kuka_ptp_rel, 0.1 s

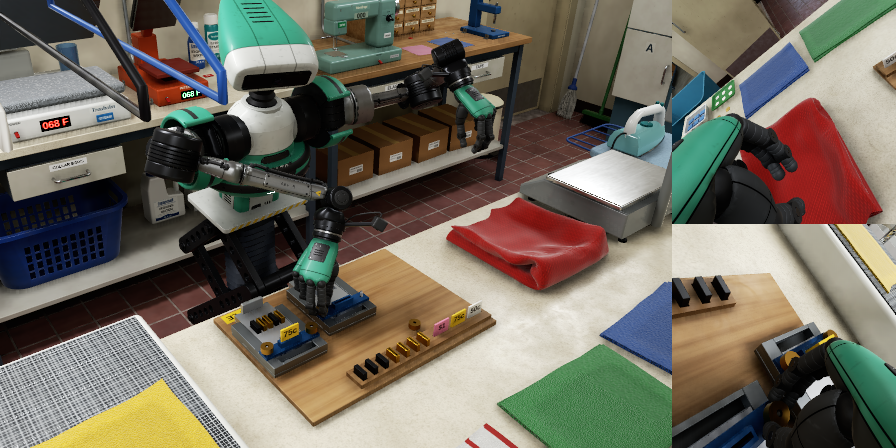R joints 128 36 -124 104 80 -91 127, 533 -210 62, 0 1 -100, 43 -90 -1, 17, tips 15 27 124, 24 59 125, 7 60 125, -10 40 64, -21 39 57. L joints 107 73 -62 113 82 -93 37, 482 304 264, 1 0 -100, -100 0 -1, 24, tips 15 -28 124, 24 -66 125, 7 -66 125, -10 -40 66, -22 -39 60. Torso joints 215. Base. Camera 1347 -924 870, -64 59 -49, 67 74 2

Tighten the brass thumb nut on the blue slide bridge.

R: PTP_REL {A1 -0.53, A2 -0.63, A3 0.38, A4 -1.21, A5 1.05, A6 -1.11, A7 1.74}
R: GRIP(1.4)
R: SET_thumb({thumb_x 0.2, thumb_y 1.6, thumb_z -0.6})
R: SET_index({index_x -0.4, index_y -1.1, index_z -0.1})
R: SET_middle({middle_x 0.1, middle_y -1.0, middle_z -0.4})
R: SET_ring({ring_x 0.1, ring_y -0.1, ring_z -1.1})
